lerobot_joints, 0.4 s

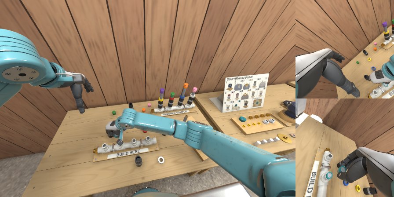R joints 51 4 -72 86 36 -62 16, 422 118 163, 0 0 -100, 54 84 0, 16, tips 16 29 124, 21 60 125, 4 59 125. L joints 79 41 -52 127 59 -110 67, 441 172 439, 0 0 -100, -100 0 0, 96, tips 15 12 123, 21 -106 124, 4 -106 125. Torso joints 399. Base. Camera 122 -15 701, 72 -13 -68, -17 -98 0
{"right_j1.pos": 51.0, "right_j2.pos": 4.5, "right_j3.pos": -72.1, "right_j4.pos": 86.4, "right_j5.pos": 36.4, "right_j6.pos": -61.8, "right_j7.pos": 16.4, "right_grip.pos": 17, "right_thumb_x.pos": 15.6, "right_thumb_y.pos": 28.6, "right_thumb_z.pos": 124.4, "right_index_x.pos": 21.4, "right_index_y.pos": 60.5, "right_index_z.pos": 125.3, "right_middle_x.pos": 4.4, "right_middle_y.pos": 58.9, "right_middle_z.pos": 124.7, "left_j1.pos": 78.8, "left_j2.pos": 41.4, "left_j3.pos": -51.5, "left_j4.pos": 126.6, "left_j5.pos": 58.8, "left_j6.pos": -109.5, "left_j7.pos": 66.7, "left_grip.pos": 100, "left_thumb_x.pos": 15.2, "left_thumb_y.pos": 12.0, "left_thumb_z.pos": 123.1, "left_index_x.pos": 21.2, "left_index_y.pos": -105.7, "left_index_z.pos": 124.2, "left_middle_x.pos": 4.1, "left_middle_y.pos": -106.2, "left_middle_z.pos": 125.3, "t1.pos": 399.2, "forward.pos": 0.0, "left.pos": 0.0, "turn_left.pos": 0.0}

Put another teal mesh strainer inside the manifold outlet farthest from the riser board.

{"right_j1.pos": 56.7, "right_j2.pos": -9.2, "right_j3.pos": -83.8, "right_j4.pos": 67.9, "right_j5.pos": 38.9, "right_j6.pos": -51.2, "right_j7.pos": 21.0, "right_grip.pos": 2, "right_thumb_x.pos": 16.9, "right_thumb_y.pos": 39.7, "right_thumb_z.pos": 121.4, "right_index_x.pos": 20.7, "right_index_y.pos": 52.6, "right_index_z.pos": 122.7, "right_middle_x.pos": 4.5, "right_middle_y.pos": 55.6, "right_middle_z.pos": 123.8, "left_j1.pos": 78.8, "left_j2.pos": 41.4, "left_j3.pos": -51.5, "left_j4.pos": 126.6, "left_j5.pos": 58.8, "left_j6.pos": -109.5, "left_j7.pos": 66.7, "left_grip.pos": 100, "left_thumb_x.pos": 15.2, "left_thumb_y.pos": 12.0, "left_thumb_z.pos": 123.1, "left_index_x.pos": 21.2, "left_index_y.pos": -105.7, "left_index_z.pos": 124.2, "left_middle_x.pos": 4.1, "left_middle_y.pos": -106.2, "left_middle_z.pos": 125.3, "t1.pos": 399.4, "forward.pos": -0.1, "left.pos": 0.0, "turn_left.pos": 0.0}
